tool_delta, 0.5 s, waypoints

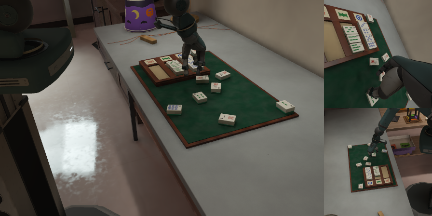R 76 455 945, -12 94 -32, 72 30 62, 26, tips 15 18 124, 15 76 125, 6 44 74. Base. Camera 1412, -3 53 85, 100 6 0

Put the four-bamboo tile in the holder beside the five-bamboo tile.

R447485543500522540500t500500500i500499500m500500500 B500500500
